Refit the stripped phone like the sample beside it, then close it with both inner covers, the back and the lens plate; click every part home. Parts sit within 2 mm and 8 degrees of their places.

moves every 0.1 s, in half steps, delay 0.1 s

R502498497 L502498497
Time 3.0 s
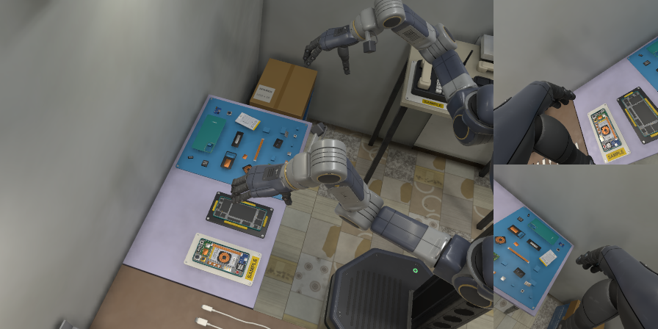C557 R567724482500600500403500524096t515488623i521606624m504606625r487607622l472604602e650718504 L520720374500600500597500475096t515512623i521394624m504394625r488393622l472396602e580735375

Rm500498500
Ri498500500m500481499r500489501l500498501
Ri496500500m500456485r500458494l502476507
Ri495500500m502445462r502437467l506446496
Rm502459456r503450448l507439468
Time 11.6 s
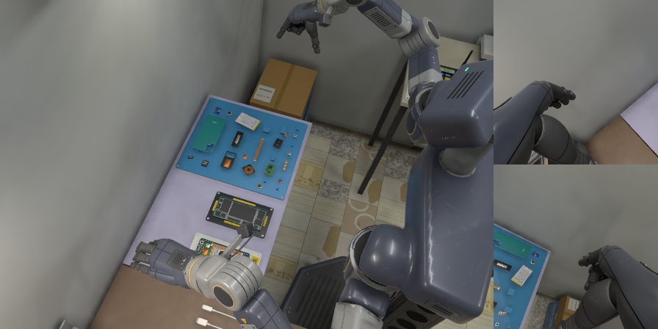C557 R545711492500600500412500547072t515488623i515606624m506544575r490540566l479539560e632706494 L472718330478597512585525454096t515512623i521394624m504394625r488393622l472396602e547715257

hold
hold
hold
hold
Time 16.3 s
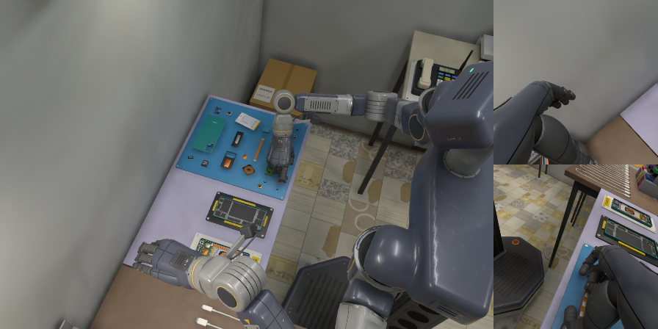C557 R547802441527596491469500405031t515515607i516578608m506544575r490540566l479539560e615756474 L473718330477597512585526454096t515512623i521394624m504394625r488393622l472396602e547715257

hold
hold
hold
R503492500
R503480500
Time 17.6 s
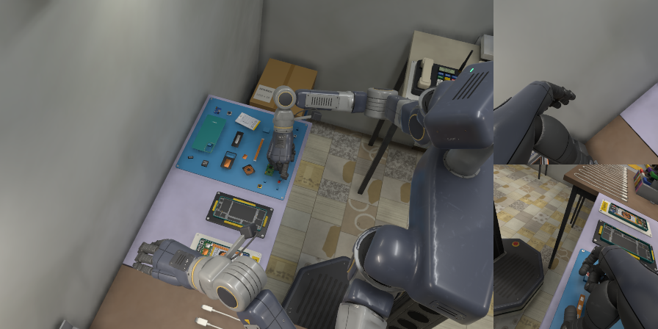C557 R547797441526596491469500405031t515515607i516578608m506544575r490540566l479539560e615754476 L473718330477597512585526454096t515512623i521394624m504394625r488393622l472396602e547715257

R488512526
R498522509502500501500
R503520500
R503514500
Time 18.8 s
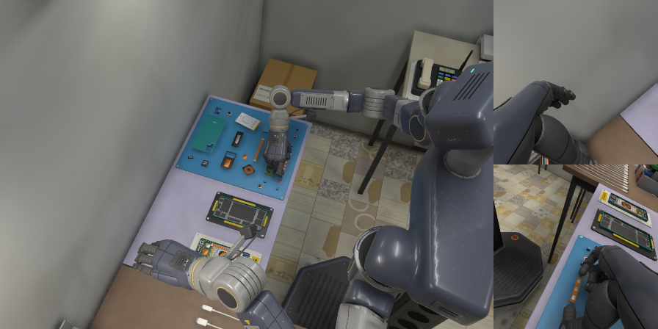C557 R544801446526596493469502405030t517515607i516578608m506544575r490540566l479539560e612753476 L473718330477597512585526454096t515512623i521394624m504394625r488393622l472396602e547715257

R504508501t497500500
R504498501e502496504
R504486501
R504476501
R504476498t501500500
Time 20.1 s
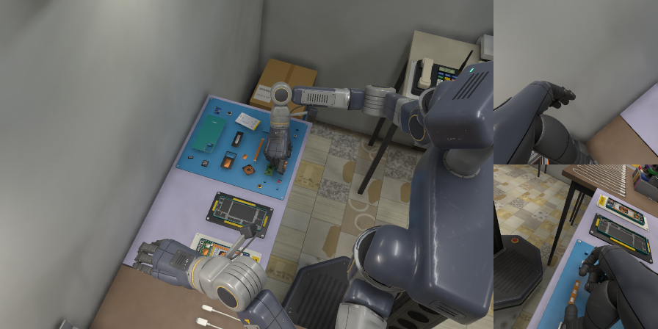C557 R545798446526596492469500405027t516518607i516576607m506544573r490540565l479539559e612752477 L473718330477597512585526454096t515512623i521394624m504394625r488393622l472396602e547715257

R500510500t501500500i500500501m500500501r500500501l500500501
R502506501
R503502500t500499500i500501500
hold
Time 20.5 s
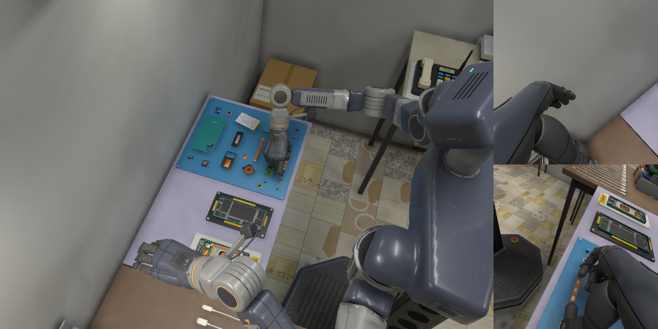C557 R545800446526596492469500405026t516518607i516575608m506544574r490540566l479539559e612753476 L473718330477597512585526454096t515512623i521394624m504394625r488393622l472396602e547715257

Rt500504500i500495500
Rt500505500i500495500
Ri500495500
Ri501495500
Rt500499499i500498499r500500499
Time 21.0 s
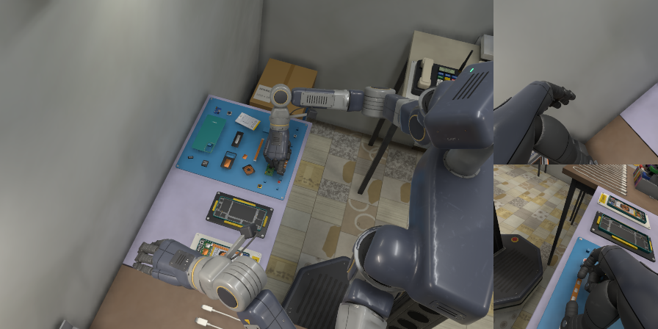C557 R545800446526596492469500405021t516521607i517572608m506544574r490540566l479539560e612753476 L473718330477597512585526454096t515512623i521394624m504394625r488393622l472396602e547715257

Rt500502499i501496498m500500497r500500497l500500497
Rl501500497
R503494500t501505499i501495499m500500497r500500497
R503486500t500504499m500500497r500500497l501501498
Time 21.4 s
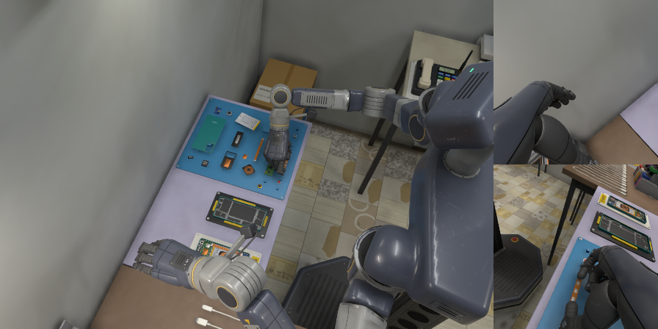C557 R545800446526596492469500405021t516521607i517571608m506544572r490540564l479539557e612753476 L473718330477597512585526454096t515512623i521394624m504394625r488393622l472396602e547715257

R502478501m500500497l500500498
R502476501m500500497r500500497l500500498
R503482500m500500497r500500497l500500498
R503488500
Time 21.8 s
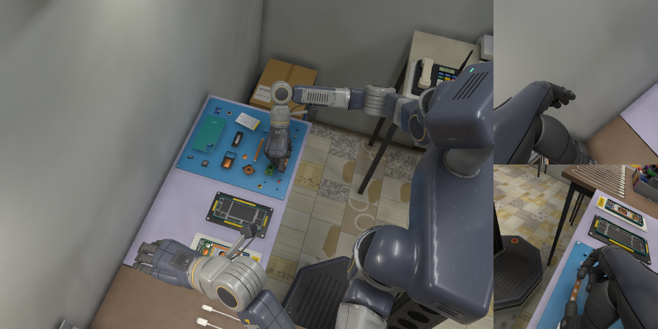C557 R545797446526596492469500405021t517521607i517571608m506544568r490540561l479540555e612752477 L473718330477597512585526454096t515512623i521394624m504394625r488393622l472396602e547715257

Rm500500497r500501498l500501498
hold
hold
Rr500502499
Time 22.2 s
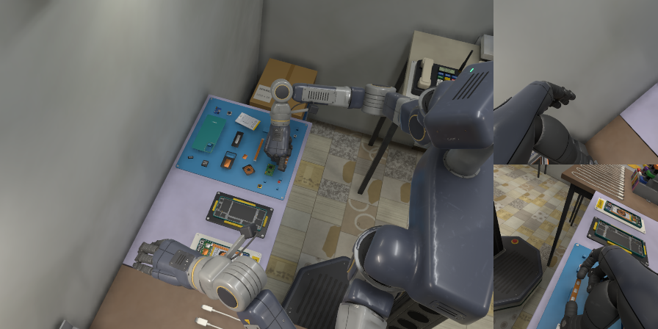C557 R545795446526596492469500405021t517521607i517571608m506544564r490541558l478541552e612752477 L473718330477597512585526454096t515512623i521394624m504394625r488393622l472396602e547715257

hold
hold
R503500500
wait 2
R491494486500512500500
R475488469500528503500e505506496
R460492450502546504500
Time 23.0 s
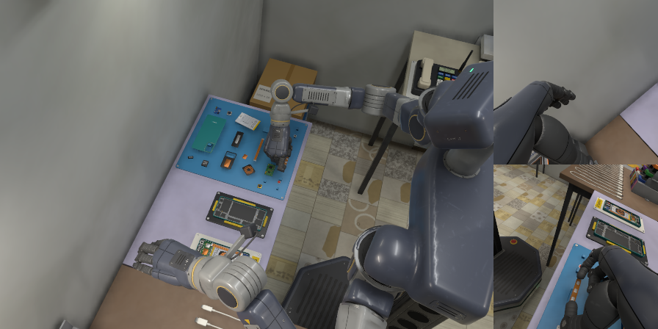C557 R544795445526596491466500406021t517521607i517571608m506544564r490542557l478541552e612752477 L473718330477597512585526454096t515512623i521394624m504394625r488393622l472396602e547715257

R448498436502562504500
R440500426502572504500
R435500419505576504500
R432498414506578505500
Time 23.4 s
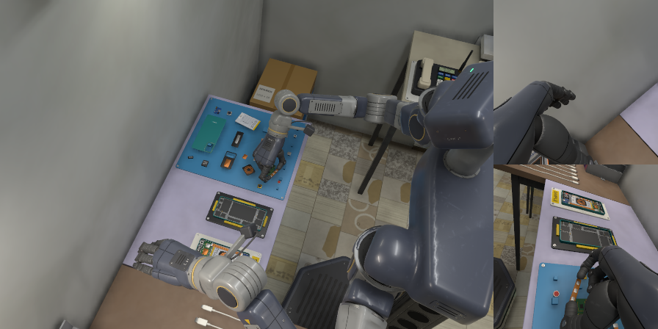C557 R532794431518597483429501430021t517521607i517571608m506544564r490542557l478541552e615758472 L473718330477597512585526454096t515512623i521394624m504394625r488393622l472396602e547715257

R432498414506580505500
R433498413505580504500
R433498416505578504500
R440502423505570504500
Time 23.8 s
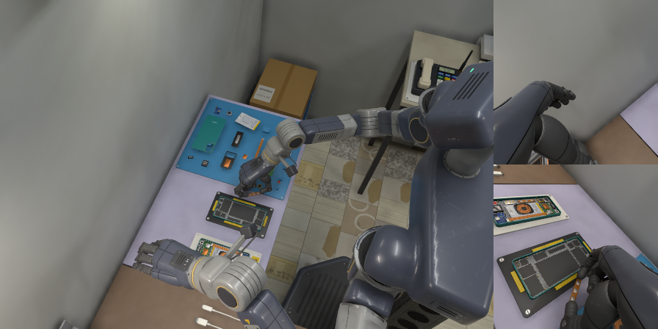C557 R516794412505598480402502482021t517521607i517571608m506544564r490542557l478541552e606764463 L473718330477597512585526454096t515512623i521394624m504394625r488393622l472396602e547715257

R451508436506558502500e422498444
R467518458506542502500e442494457
R481526476503526502500
R494524488500512500500
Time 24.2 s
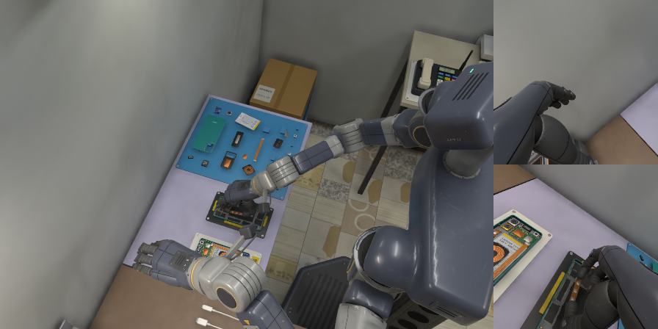C557 R505795399497599483403501522021t517521607i517571608m506544564r490542557l478541552e591765451 L473718330477597512585526454096t515512623i521394624m504394625r488393622l472396602e547715257

R501516496500504500500
R502508501
hold
hold
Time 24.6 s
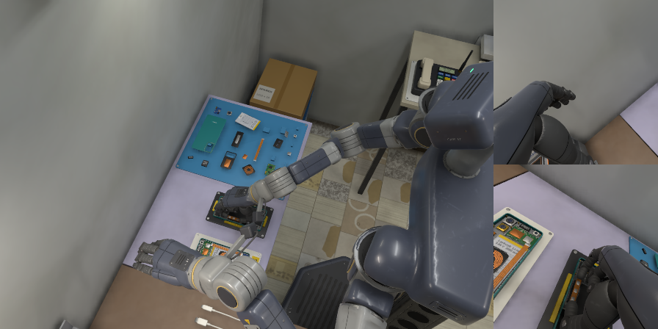C557 R503800397495599484405500531021t517521607i517571608m506544564r490542557l478541552e590765448 L473718330477597512585526454096t515512623i521394624m504394625r488393622l472396602e547715257

hold
R504502498
R505506496
hold
Rt500503499i500496499
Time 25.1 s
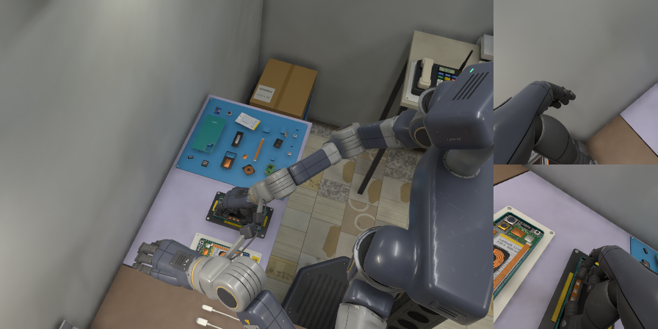C557 R504801396495599484405500531021t517521607i517571608m506544564r490542557l478541552e590766448 L473718330477597512585526454096t515512623i521394624m504394625r488393622l472396602e547715257

Rt500501500i500499500
Rt500499500i500501500
Rt500497500i500502500
Rt499496500i500504500
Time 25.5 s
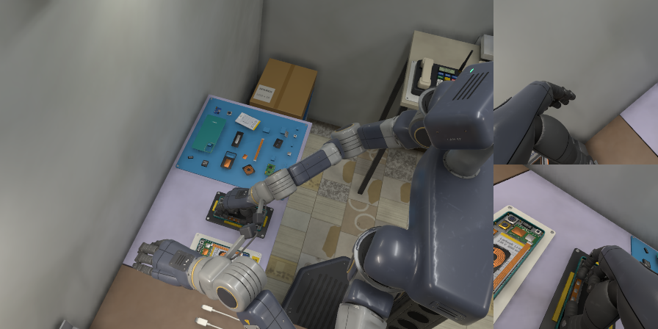C557 R504801396495599484405500531021t517521607i517571608m506544564r490542557l478541552e590766448 L473718330477597512585526454096t515512623i521394624m504394625r488393622l472396602e547715257

Rt500498500m500499504r500499502l500499502
Ri500502499m500500506r500497504l501498503
Rm500500506
Rm500500504r500498503l501499502
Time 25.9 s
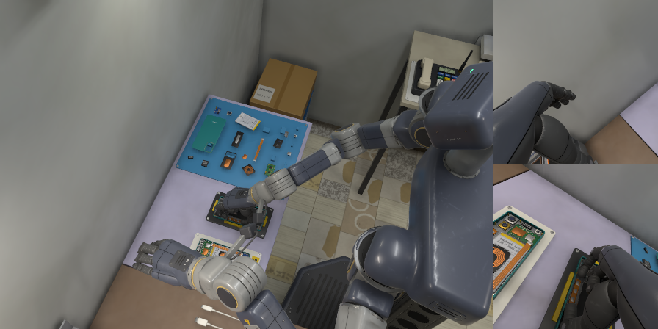C557 R504801396495599484405500531026t516518607i517575608m506543566r490542558l478540553e590766448 L473718330477597512585526454096t515512623i521394624m504394625r488393622l472396602e547715257

Rt500501499m500500503r500500502l500500502
Rm500500503r500500502l500500502
R503492502r500500502l500500502
R502484504t500504500i500496500m500500502r500501503l500500503
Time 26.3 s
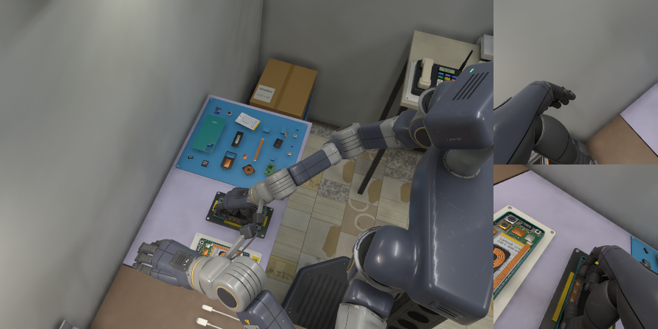C557 R504801396495599484405500531025t517519606i517575607m506543573r490539563l479539557e590766448 L473718330477597512585526454096t515512623i521394624m504394625r488393622l472396602e547715257

R495474514499506502500t501511500i501488500
R485468526499514502500i501488500
R474464545497524500500t501508500i501493500
R462464564497534500500t500505500i500495500e474478508
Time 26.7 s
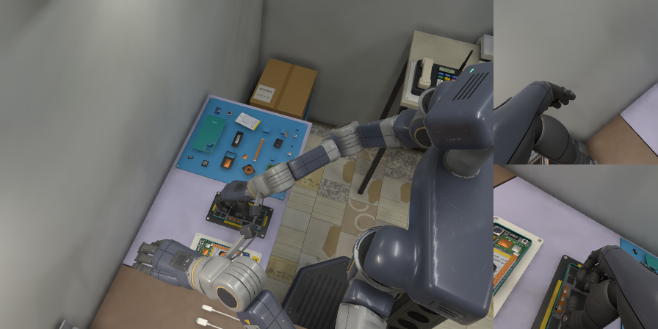C557 R501795401493598484407500538010t517528606i518564608m506543574r490540565l479539559e589765449 L473718330477597512585526454096t515512623i521394624m504394625r488393622l472396602e547715257

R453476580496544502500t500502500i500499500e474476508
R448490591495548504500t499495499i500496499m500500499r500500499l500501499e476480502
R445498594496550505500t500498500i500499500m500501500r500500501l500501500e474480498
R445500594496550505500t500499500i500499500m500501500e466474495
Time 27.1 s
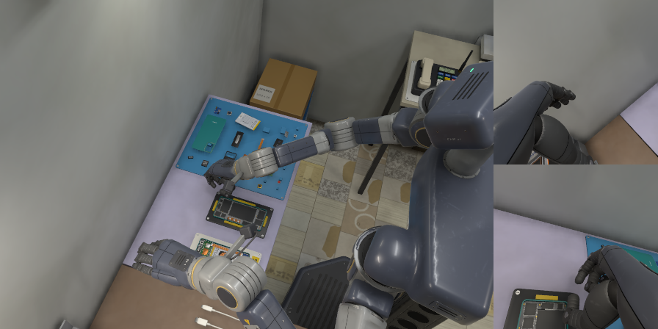C557 R489791419486598484425501566008t517529606i518561607m506543574r490540565l478539559e583760450 L473718330477597512585526454096t515512623i521394624m504394625r488393622l472396602e547715257

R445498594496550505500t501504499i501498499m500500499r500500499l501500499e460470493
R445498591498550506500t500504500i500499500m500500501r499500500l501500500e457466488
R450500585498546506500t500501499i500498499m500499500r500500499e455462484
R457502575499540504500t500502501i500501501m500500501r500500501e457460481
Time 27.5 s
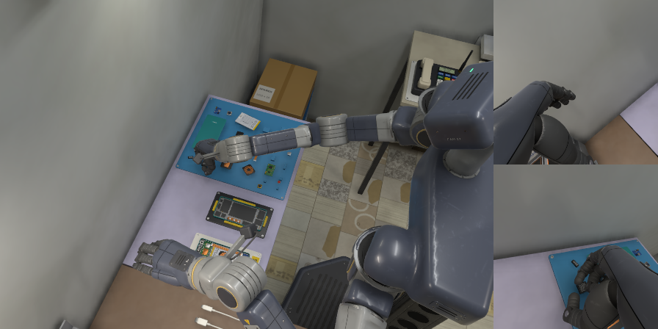C557 R476791439478597488456501590004t518532606i518560607m506544574r490540565l479539559e575754448 L473718330477597512585526454096t515512623i521394624m504394625r488393622l472396602e547715257

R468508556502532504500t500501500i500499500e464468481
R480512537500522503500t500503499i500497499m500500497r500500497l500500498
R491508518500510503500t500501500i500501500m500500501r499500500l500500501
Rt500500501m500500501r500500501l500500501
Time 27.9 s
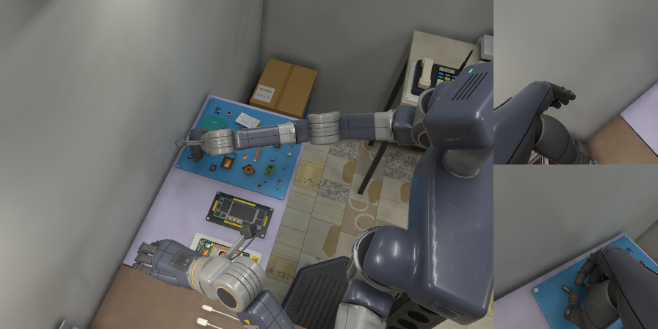C557 R469793451474596493476501597002t518534605i518559607m506543572r490540564l479539558e567747445 L473718330477597512585526454096t515512623i521394624m504394625r488393622l472396602e547715257

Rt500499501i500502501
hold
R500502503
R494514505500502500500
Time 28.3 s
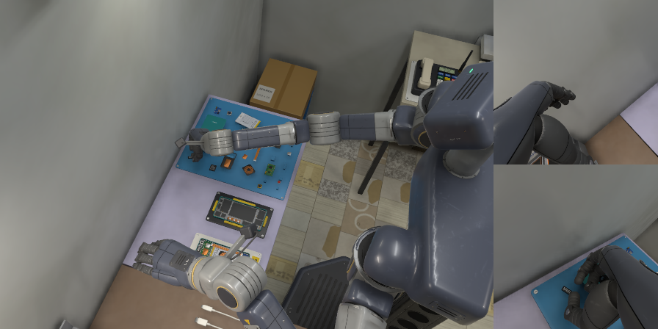C557 R469793451473596493476500597003t517533606i518561608m506543574r490540566l479539560e567747444 L473718330477597512585526454096t515512623i521394624m504394625r488393622l472396602e547715257

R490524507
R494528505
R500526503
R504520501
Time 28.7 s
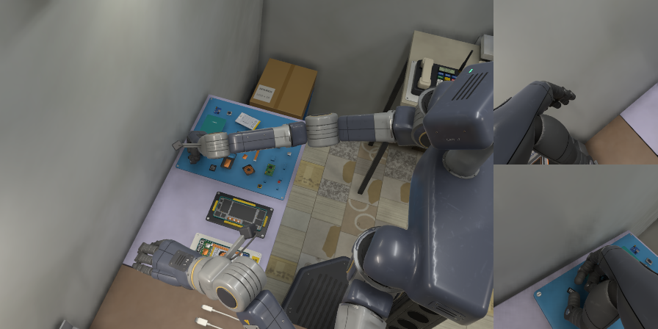C557 R467799452474596494477500597004t517533606i518561608m506543574r490540566l479539560e565745442 L473718330477597512585526454096t515512623i521394624m504394625r488393622l472396602e547715257

R504514501
R504510501
R503508500
hold
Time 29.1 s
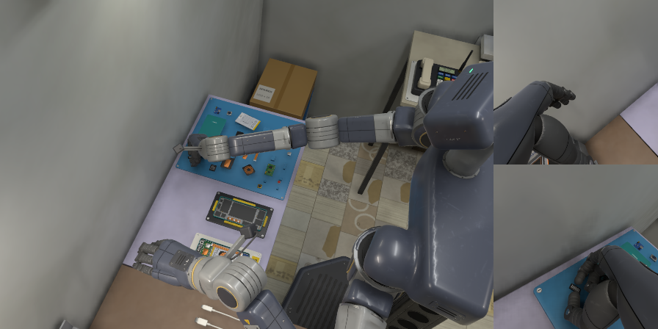C557 R467802452474596494477500597004t517533606i518561608m506543574r490540566l479539560e566746441 L473718330477597512585526454096t515512623i521394624m504394625r488393622l472396602e547715257

hold
R502502501
Ri499500500
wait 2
R504504501
R504506501
Rt500500501
hold
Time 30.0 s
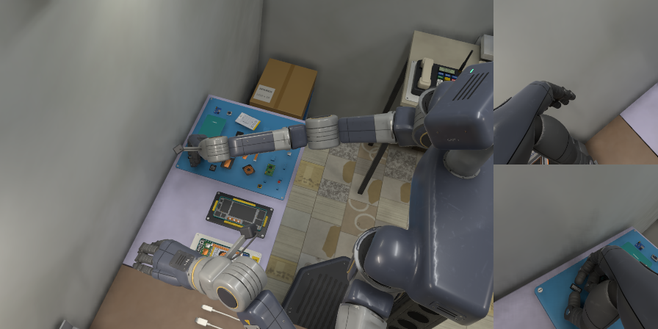C557 R467803452473596494476500597003t517534606i518561608m506543574r490540566l479539560e565746440 L473718330477597512585526454096t515512623i521394624m504394625r488393622l472396602e547715257

hold
R503502502
R503498502t500503501i500496500
Rt500504500i500495500
hold
Ri501495500
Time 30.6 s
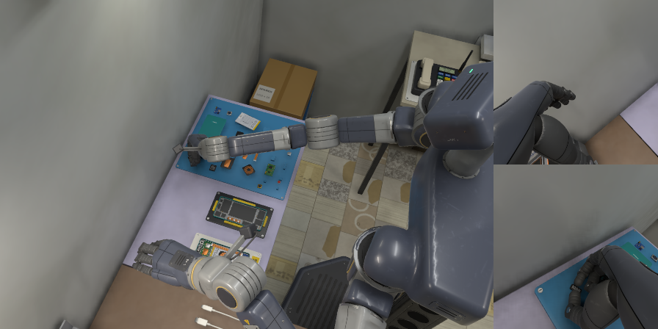C557 R467802452473596494477500597000t517536606i518557608m506543574r490540566l479539560e565746441 L473718330477597512585526454096t515512623i521394624m504394625r488393622l472396602e547715257

Ri501495500
Rt500498499i500499499
Rt500501498i500498498m500500498r500500498l500500498
Rt500503498m500500497r500500497
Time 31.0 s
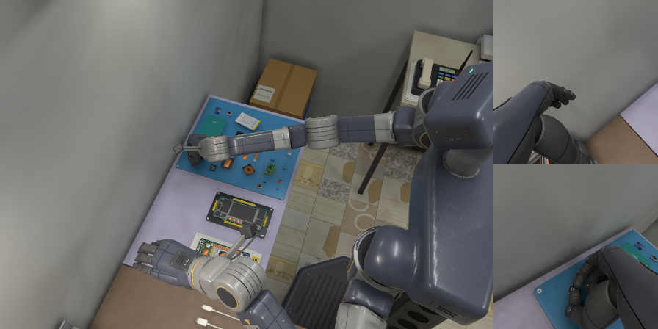C557 R467802452473596494477500597000t517536606i519555608m506543574r490540566l479539560e565746441 L473718330477597512585526454096t515512623i521394624m504394625r488393622l472396602e547715257

R503496500t501504499i501497499m500500497l501500497
R504490501t501503499m500500497r500500497
R503484502t500502499i500498499m500500497r500500497l500500498
R502480501m500500497l500500498
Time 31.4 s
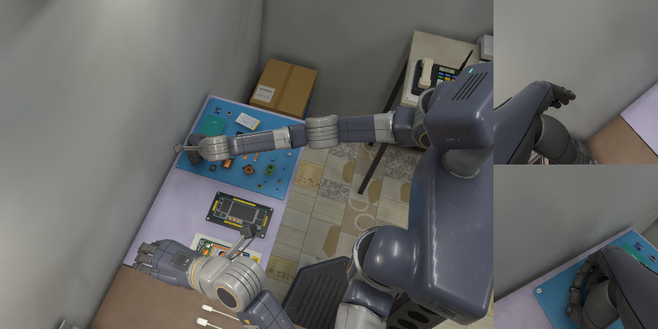C557 R467801452473596494477500597000t518536606i519555608m506543570r490540563l479539557e566746441 L473718330477597512585526454096t515512623i521394624m504394625r488393622l472396602e547715257

R503476500t500502499r499501498l500501498
R503480500
R502486501
hold
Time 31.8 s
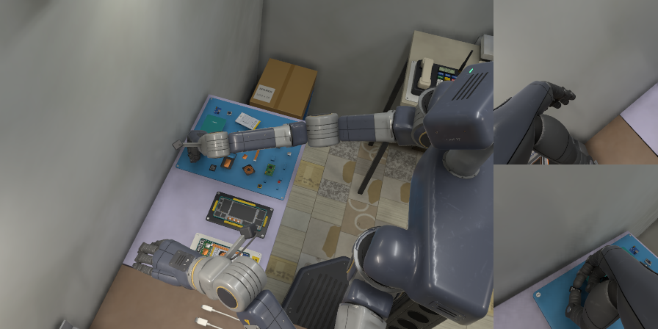C557 R467797452473596494477500597000t517536606i519555608m506543568r490541560l479540554e566746442 L473718330477597512585526454096t515512623i521394624m504394625r488393622l472396602e547715257

hold
hold
R514488485500490500500
R523480465500478500500
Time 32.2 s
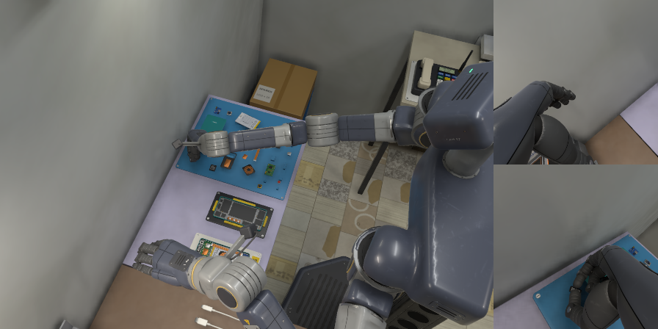C557 R467797452474596493476500597000t517536606i519555608m506543568r490541560l479541554e565745442 L473718330477597512585526454096t515512623i521394624m504394625r488393622l472396602e547715257

R535484446500464500500
R544494431500452500500e550540530
R551500418500446500500t501503499i501497499e554540525
R552500409497442500500e551538518
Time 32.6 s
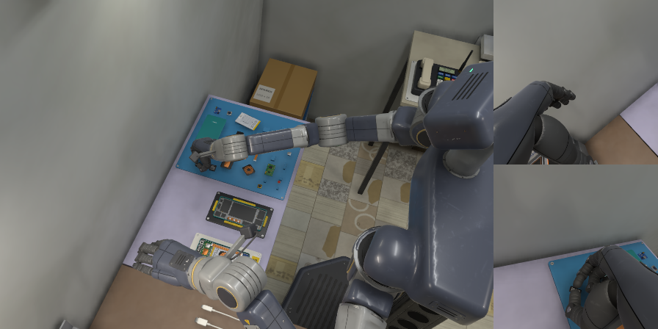C557 R474794440476596487452500588000t517536606i519555608m506543568r490541560l479541554e574753448 L473718330477597512585526454096t515512623i521394624m504394625r488393622l472396602e547715257

R554498408497440500500t501504499i501497498m500501499r500501499e546532515
R552498409500440500500i500496498m500501498r500501498l500500499
R547500420500448500500m500501498l500500498
R539504434500456500500m500500498r500501498
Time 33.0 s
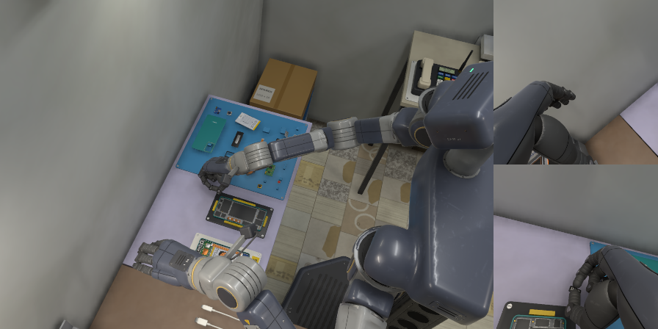C557 R486794420484596478419500558000t518536606i519555608m506544567r490542559l479541554e585761451 L473718330477597512585526454096t515512623i521394624m504394625r488393622l472396602e547715257

R527516453498468499500
R517526470498482499500t500503498i500498498m500499500r500500501l501500500
R508524489500492500500m500500502l501500501
R504516498m500500502r500499502l500500502
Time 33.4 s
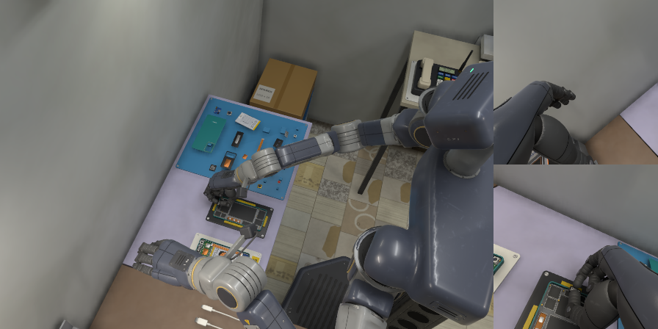C557 R492798408491596475407500536000t518536607i519555608m506544565r490542558l479541553e589764451 L473718330477597512585526454096t515512623i521394624m504394625r488393622l472396602e547715257

R503506502
R503502502
hold
hold
hold
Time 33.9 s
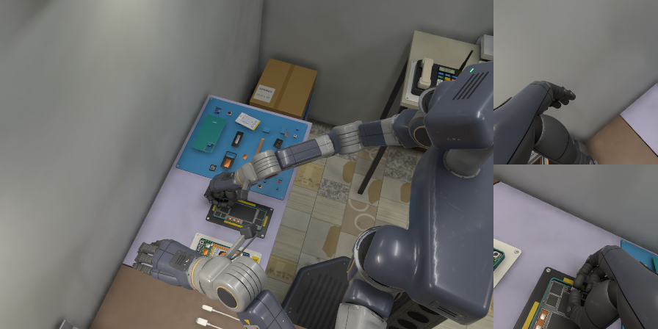C557 R492800408491596475406500535000t518536606i519555608m506544567r490541560l478541554e590765450 L473718330477597512585526454096t515512623i521394624m504394625r488393622l472396602e547715257

hold
R502496501
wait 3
R503500500
R503504500499498502500
hold
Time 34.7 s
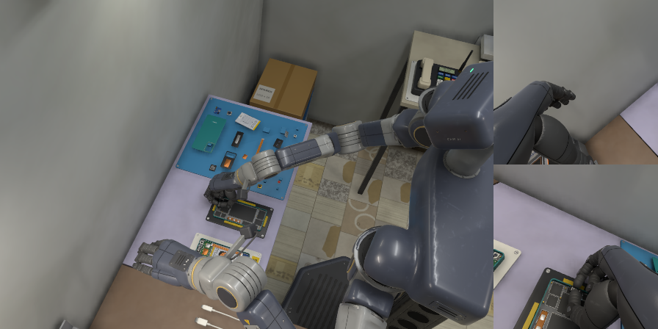C557 R492800408491596475406500535000t518536606i519555608m506544567r490541560l478541554e590765450 L473718330477597512585526454096t515512623i521394624m504394625r488393622l472396602e547715257

R502500501500500500500t500502499i500498499m500500501
Rt500501500i500499500
Rt500499500i500501500m500500499
Rt500497500i500502500m500500499
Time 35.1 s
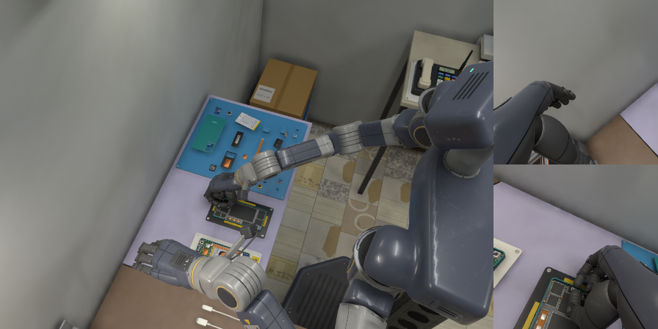C557 R492800408491596474406500535000t518536606i519555608m506544568r490541560l478541554e590765450 L473718330477597512585526454096t515512623i521394624m504394625r488393622l472396602e547715257

Rt500496500i500504500
Rt500498500i499504500m500499503r500500502l500500502
Rm500500505
Rm500500506
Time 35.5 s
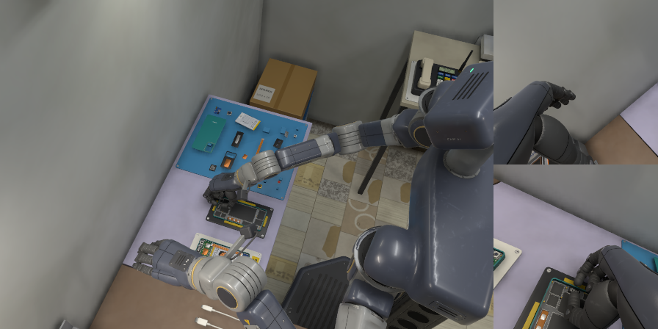C557 R492800408490596474406500535003t517533606i518559608m507544567r490541560l478540555e590765450 L473718330477597512585526454096t515512623i521394624m504394625r488393622l472396602e547715257

Ri500501500m500500502r500500502l500500502
Rm500500502
R503498500m500500502r500500502
R503490500r500500502l501500501
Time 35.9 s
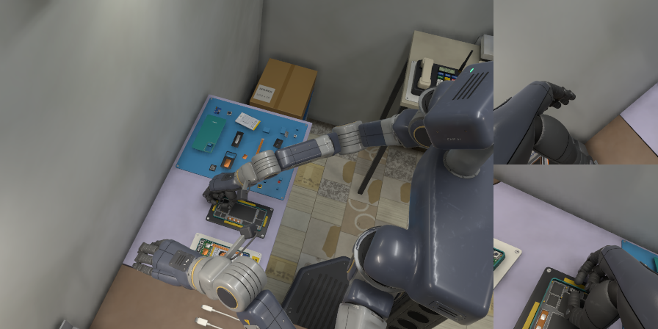C557 R492800408490596474406500535003t517533606i518561608m507543572r490541563l478540557e590765450 L473718330477597512585526454096t515512623i521394624m504394625r488393622l472396602e547715257

R505482504500498500500e494492511
R514474515503492500500
R525468531506482499500t500496500i499504500r500499501l500499501
R539466551510466497500t500492502i499507500
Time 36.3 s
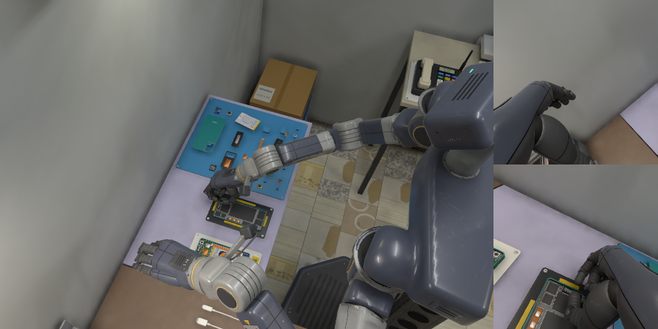C557 R494796410492597475405500530004t517533606i518561608m507543574r490541565l478540558e590764452 L473718330477597512585526454096t515512623i521394624m504394625r488393622l472396602e547715257

R555470573515452496500r500499501
R568482590518440499500t500496500e562482564
R578494600520432500500e572478564
R581498605520428503500l501500500e575478556
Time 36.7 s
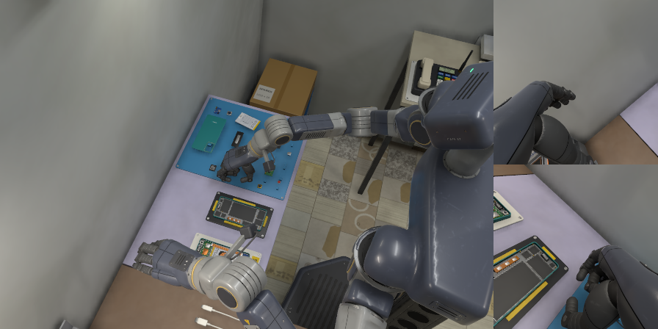C557 R507791427501599486400500492014t517526607i517568608m507543574r490540566l478539559e601761463 L473718330477597512585526454096t515512623i521394624m504394625r488393622l472396602e547715257

R582498604521428506500e574478545
R582498604518428509500e570478537
R584500605517428510500e566480529
R583500606516430515500e559480524
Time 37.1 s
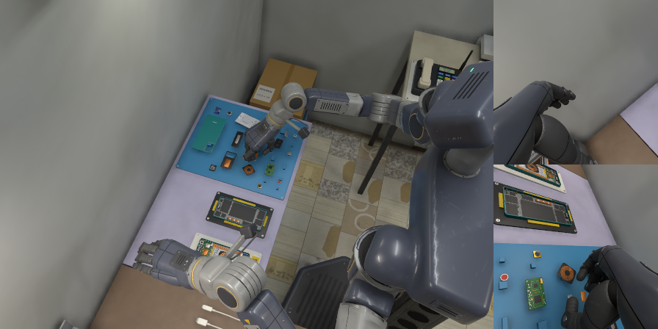C557 R524791451498600502419500441014t518526607i517568608m507543574r490540566l479539559e618757473 L473718330477597512585526454096t515512623i521394624m504394625r488393622l472396602e547715257

R581500605514430515500e550478520
R578500600511434516500e537476517
R569500588509442514500e525476516
R551508565506456512500e514482511
